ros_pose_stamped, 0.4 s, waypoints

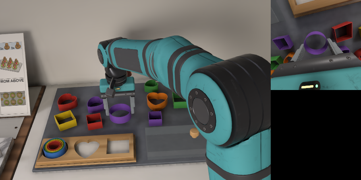R 706 187 52, 0 0 -100, 10 99 0, 75. Camera -168 233 734, 82 -10 -57, -16 -99 -6
pose: {position: {x: 0.7055, y: 0.1865, z: 0.0522}, orientation: {x: 0.052, y: 0.999, z: 0.000, w: 0.001}}
gripper: {position: 0.0747}

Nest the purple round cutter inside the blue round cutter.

pose: {position: {x: 0.6732, y: 0.2466, z: 0.0855}, orientation: {x: -0.017, y: 1.000, z: 0.000, w: 0.001}}
gripper: {position: 0.0658}
